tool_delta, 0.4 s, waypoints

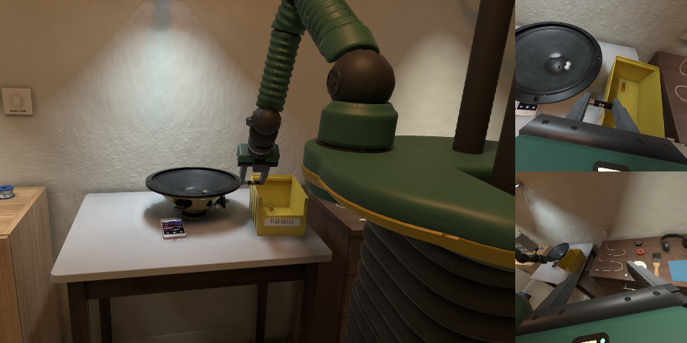R 731 61 1051, -60 53 60, 76 16 63, 110. L 2 361 1150, -10 79 61, 99 0 17, 49. Base. Camera 513, 1 28 96, 100 -5 0

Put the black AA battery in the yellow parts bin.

R500501500 L536593526497501504490 B500500500
